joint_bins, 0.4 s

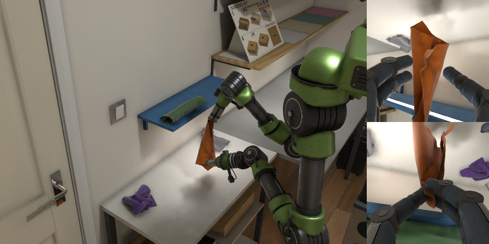R joints -29 22 114 -50 -110 -104, 575 -49 343, 37 9 -92, -38 92 -6, 0, tips 0 -5 146, 12 5 147, -12 7 147. L joints -34 -18 121 -48 -59 -60, 490 29 198, 68 -46 -57, 56 83 -1, 39, tips 0 29 145, 12 -28 146, -12 -28 146. Torso joints 715. Camera -189 1071 1093, 55 -67 -50, -76 -64 1

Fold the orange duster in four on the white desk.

128 128 128 128 128 128 0 128 128 128 128 128 128 128 128 128 123 133 125 126 120 131 80 128 128 128 128 128 128 128 128 128 128
